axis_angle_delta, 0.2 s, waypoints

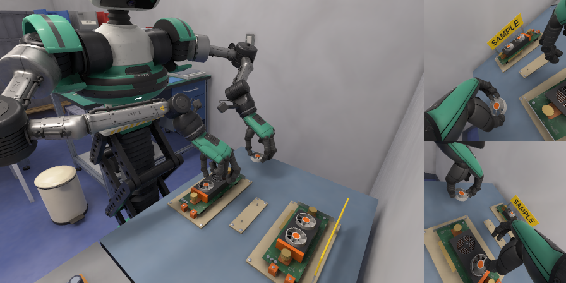R 436 -11 94, 0 0 -100, 90 43 0, 52, tips 15 14 125, 24 81 125, 6 81 125, -10 40 66, -22 39 59. L 453 174 82, 0 0 -100, -100 -1 0, 38, tips 15 -21 124, 24 -73 126, 6 -74 125, -10 -42 59, -21 -41 53. Base. Camera 753 -405 471, -57 67 -47, 76 66 1

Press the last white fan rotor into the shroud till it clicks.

right position: 0.0 0.0 0.0; thumb: 0.1 0.0 0.0; index: 0.0 0.0 0.0; middle: 0.0 0.0 0.0; ring: 0.0 0.1 -0.1; little: 0.0 0.0 0.0
left position: 0.0 0.0 0.0; gripper: 2.3; thumb: 0.1 -0.8 -0.2; index: -0.1 0.4 -0.1; middle: 0.0 0.3 -0.1; ring: 0.0 0.0 -0.1; little: 0.0 0.0 -0.1
base: 0.0 0.0 0.0
